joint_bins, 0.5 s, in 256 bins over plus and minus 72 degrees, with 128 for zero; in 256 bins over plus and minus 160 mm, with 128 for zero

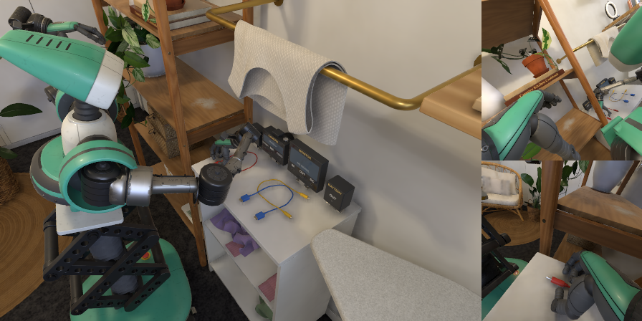R joints 85 16 -84 66 118 -79 -49, 462 44 5, -40 -8 -91, -20 98 0, 16, tips 17 25 106, 17 69 107, 6 43 74, -10 40 66, -22 39 60. L joints 148 117 -34 127 141 -104 30, 123 315 437, 45 -30 -84, -85 17 -51, 96, tips 15 12 123, 21 -106 124, 4 -106 125, -13 -107 122, -28 -104 102. Torso joints 185. Base. Camera 149 -909 868, 31 70 -65, 91 -42 -2

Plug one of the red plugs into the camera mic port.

126 127 128 126 127 129 126 41 128 128 128 128 128 128 128 128 128 128 128 128 128 128 128 128 128 128 128 128 128 128 255 128 128 128 128 128 128 128 128 128 128 128 128 128 128 128 128 128 128 128
